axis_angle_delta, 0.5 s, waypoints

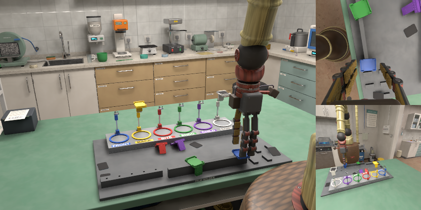R 439 -167 78, 4 0 -100, 95 -30 4, 64. Base. Camera -114 394 483, 84 -42 -34, -46 -89 -3

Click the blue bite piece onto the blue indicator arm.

position: 0.1 -0.1 -2.5; rotation: -0.93 0.37 0.00 0.4; gripper: 4.0
base: 0.0 0.0 0.0
